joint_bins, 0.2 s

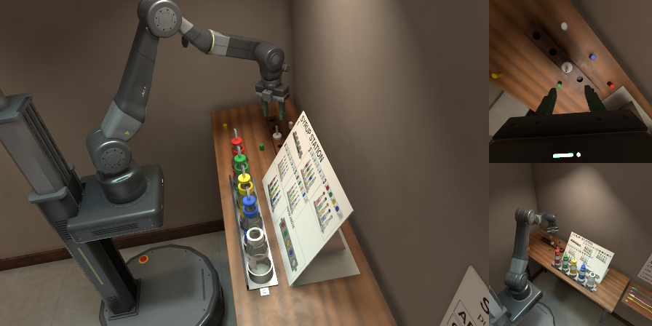R joints -21 44 70 0 65 -28, 617 149 152, 0 0 -100, 76 -65 0, 55. Torso joints 501. Base. Camera 425 -963 892, 4 76 -65, 98 -15 -11

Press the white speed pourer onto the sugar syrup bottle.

123 141 123 128 121 133 126 128 128 128 128
